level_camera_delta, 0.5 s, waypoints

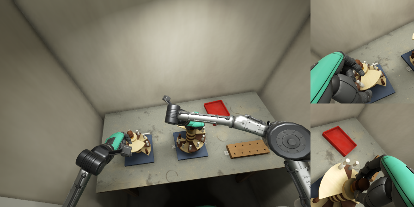R 99 670 363, 0 100 -1, 93 0 38, 19, tips 14 30 124, 23 64 125, 6 64 124, -10 43 56, -22 42 51. L -181 605 245, 26 97 3, 11 0 -99, 20, tips 15 -22 124, 15 -71 125, 6 -43 74, -10 -41 66, -21 -39 59. Base. Camera 1741, -9 79 61, 99 12 0

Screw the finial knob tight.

R502499501500477500505t500498500i500503500m501503500r500499500l500500500 L500500500500500500499t500500500i500501500m500500500r500500499l500500500 B500500500
